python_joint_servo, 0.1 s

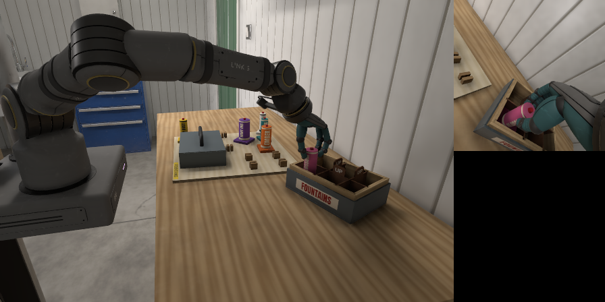R joints 52 64 71 82 -75 39 20, 638 -56 107, 5 -2 -100, 99 16 4, 25, tips 12 21 105, 18 59 105, 3 58 105. Torso joints 521. Base. Camera 309 -610 370, 20 90 -39, 98 -22 -1
arm.servo_j([0.912, 1.116, 1.234, 1.434, -1.314, 0.677, 0.357])
arm.gripper.move(0.025)
arm.move_thumb(0.012, 0.021, 0.105)
arm.move_index(0.018, 0.059, 0.105)
arm.move_middle(0.003, 0.058, 0.105)
torso.move(0.521)
base.move(0.000, 0.000, 0.000)

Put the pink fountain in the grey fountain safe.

arm.servo_j([0.899, 1.132, 1.200, 1.439, -1.340, 0.643, 0.379])
arm.gripper.move(0.010)
arm.move_thumb(0.013, 0.027, 0.104)
arm.move_index(0.017, 0.054, 0.104)
arm.move_middle(0.003, 0.057, 0.105)
